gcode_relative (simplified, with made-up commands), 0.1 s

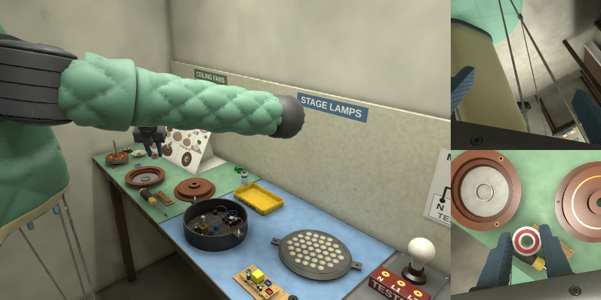R 585 24 174, 29 16 -94, 46 -89 -1, 30. L 243 275 -6, -16 -65 -74, 51 -70 50, 110. Base. Camera -215 -806 679, 77 49 -41, 53 -85 -2

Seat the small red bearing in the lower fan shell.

T1 G91 G1 X0.9 Y1.3 Z-0.6 A0.0 B0.0 C0.0 S0.3
T2 G91 G1 X0.8 Y1.1 Z-0.6
M100 (base) 10.9 21.0 0.4
